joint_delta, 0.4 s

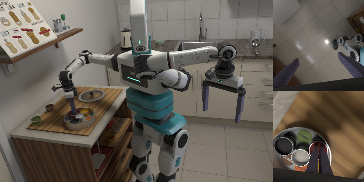R joints 90 84 -94 121 88 -87 67, 352 -387 52, -1 0 -100, -52 -86 0, 5. L joints 120 2 61 117 51 98 51, 138 507 288, 0 0 -100, 0 -100 0, 128. Torso joints 377. Base. Camera 909 885 811, -59 -68 -44, -72 69 -9

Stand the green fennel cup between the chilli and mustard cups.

R530456550375536432420502 B500500500
